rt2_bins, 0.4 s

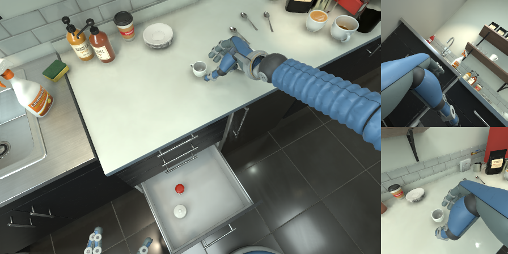R 939 -386 1019, 52 37 -77, 56 -83 -2, 85, tips 26 20 198, 42 130 200, 11 130 200, -18 64 106. L 682 272 813, 65 -76 -9, -75 -61 -24, 154, tips 26 17 196, 37 -167 198, 7 -168 200, -22 -169 194. Camera 517 62 1714, 35 -27 -90, -64 -77 -2

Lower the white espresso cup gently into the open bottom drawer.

0 139 114 128 128 128 121 114 128 128 128 128 128 128 128 128 128 128 128 128 128 128 128 128 128 128 0 128 128 128 128 128 128 128 128 128 128 128 128
